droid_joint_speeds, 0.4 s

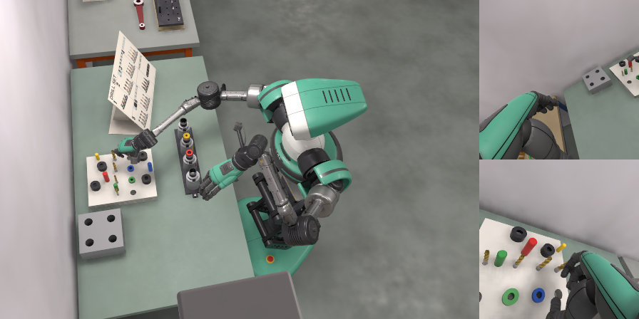R joints 78 36 -75 65 -138 77 -109, 667 -304 117, 0 -1 -100, 77 -64 0, 22, tips 17 21 106, 17 72 108, 6 43 74, -10 40 66, -21 39 60. L joints 119 37 -57 92 81 -115 50, 437 153 539, 0 0 -100, -100 0 0, 96, tips 15 12 123, 21 -106 124, 4 -106 125, -13 -107 122, -28 -104 102. Torso joints 314. Base. Camera 734 785 1834, -26 -46 -85, -92 38 8

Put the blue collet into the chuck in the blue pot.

[-0.05, -0.02, -0.02, -0.04, -0.02, -0.06, 0.03, 0.77, 0.000, 0.000, 0.000, 0.000, 0.000, 0.000, 0.000, 0.000, 0.000, 0.000, 0.000, 0.000, 0.000, 0.000, 0.000, 0.00, 0.00, 0.00, 0.00, 0.00, 0.00, 0.00, 0.00, 0.000, 0.000, 0.000, 0.000, 0.000, 0.000, 0.000, 0.000, 0.000, 0.000, 0.000, 0.000, 0.000, 0.000, 0.000, 0.000, 0.000, 0.000, 0.000]
